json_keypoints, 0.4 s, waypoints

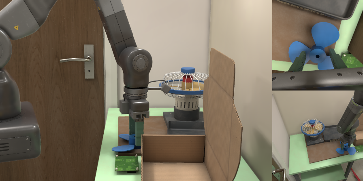R 444 -55 38, 0 0 -100, -8 -100 0, 60. Camera 104 -1015 416, 33 92 -23, 94 -33 0
{"arm": {"points": [443.7, -55.2, 158.0, 446.9, -15.3, 38.0, 440.9, -95.1, 38.0]}}

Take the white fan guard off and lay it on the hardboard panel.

{"arm": {"points": [451.0, -51.0, 205.9, 454.9, -6.6, 85.9, 447.2, -95.3, 85.9]}}
